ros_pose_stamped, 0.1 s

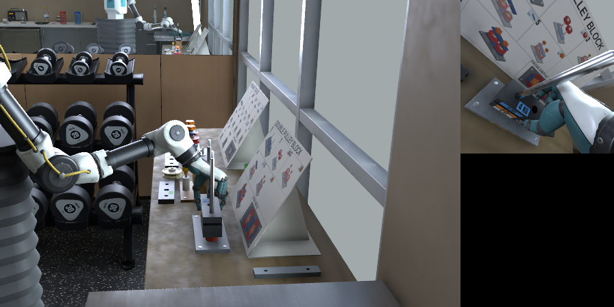R 554 -311 88, -7 -16 -99, 87 -50 2, 29, tips 19 11 124, 19 67 126, 7 45 63, -10 43 56, -22 42 51. Base. Camera -232 -1422 661, 58 76 -30, 80 -60 2
pose: {position: {x: 0.5541, y: -0.3115, z: 0.0881}, orientation: {x: 0.863, y: 0.498, z: -0.071, w: 0.050}}
gripper: {position: 0.0293}
thumb: {thumb_x: 0.0190, thumb_y: 0.0114, thumb_z: 0.1244}
index: {index_x: 0.0185, index_y: 0.0668, index_z: 0.1257}
middle: {middle_x: 0.0068, middle_y: 0.0446, middle_z: 0.0628}
ring: {ring_x: -0.0105, ring_y: 0.0429, ring_z: 0.0557}
little: {little_x: -0.0219, little_y: 0.0416, little_z: 0.0512}
base: {forward: 0.0000, left: 0.0000, turn_left: 0.000}

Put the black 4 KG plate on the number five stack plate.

pose: {position: {x: 0.5534, y: -0.3112, z: 0.0810}, orientation: {x: 0.864, y: 0.497, z: -0.070, w: 0.050}}
gripper: {position: 0.0158}
thumb: {thumb_x: 0.0190, thumb_y: 0.0149, thumb_z: 0.1239}
index: {index_x: 0.0180, index_y: 0.0633, index_z: 0.1247}
middle: {middle_x: 0.0068, middle_y: 0.0447, middle_z: 0.0628}
ring: {ring_x: -0.0107, ring_y: 0.0432, ring_z: 0.0553}
little: {little_x: -0.0212, little_y: 0.0407, little_z: 0.0520}
base: {forward: 0.0000, left: 0.0001, turn_left: 0.000}
